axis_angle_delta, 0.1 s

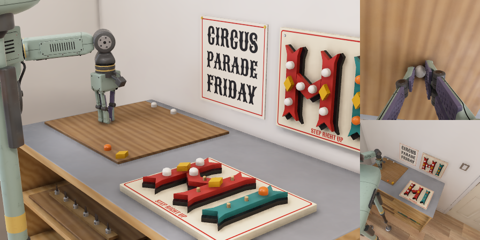R 710 3 29, 0 0 -100, -96 29 0, 19. Base. Camera -750 -963 556, 86 42 -30, 43 -90 -1

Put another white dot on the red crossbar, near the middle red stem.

position: -0.1 -0.1 2.0; gripper: 1.0
base: 0.0 0.0 0.0
